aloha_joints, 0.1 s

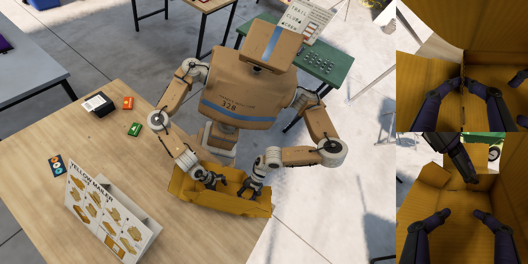R joints 73 20 -86 78 -45 11 145, 441 20 60, 1 74 -67, 100 -2 0, 43, tips 0 -30 146, 0 29 146. L joints 101 13 -122 108 -54 -36 -87, 476 125 54, 58 -9 -81, 0 -99 11, 0, tips 0 7 145, 0 -6 145. Torso joints 473. Base. Camera 721 -193 952, -54 2 -84, -20 97 15
[1.762, 0.225, -2.126, 1.880, -0.951, -0.625, -1.521, 0.00, 0.000, 0.007, 0.145, 0.000, -0.006, 0.145, 1.278, 0.348, -1.494, 1.357, -0.777, 0.200, 2.536, 0.34, 0.000, -0.030, 0.146, 0.000, 0.029, 0.146, 0.473, 0.000, 0.000, 0.000]

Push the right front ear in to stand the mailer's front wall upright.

[1.756, 0.225, -2.128, 1.871, -0.944, -0.619, -1.529, 0.00, 0.000, -0.016, 0.130, 0.000, 0.029, 0.120, 1.320, 0.567, -1.466, 1.591, -0.791, 0.241, 2.549, 0.35, 0.000, -0.031, 0.146, 0.000, 0.030, 0.146, 0.473, 0.000, 0.000, 0.000]
